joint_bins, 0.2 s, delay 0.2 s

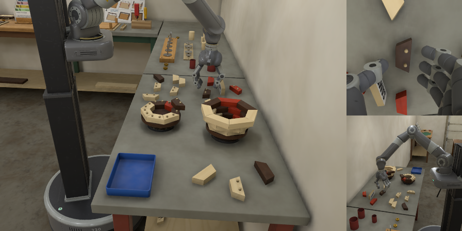R joints 41 54 42 98 -61 55 -146, 615 -106 69, -1 0 -100, -89 45 1, 56, tips 0 -41 176, 30 38 178, 0 38 178, -30 38 178. Torso joints 865. Base. Camera 153 -1326 610, 20 85 -49, 98 -22 3

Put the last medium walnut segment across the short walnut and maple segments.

125 134 124 126 126 123 132 76 128 130 128 128 126 128 128 126 128 128 126 128 128 128 128 128
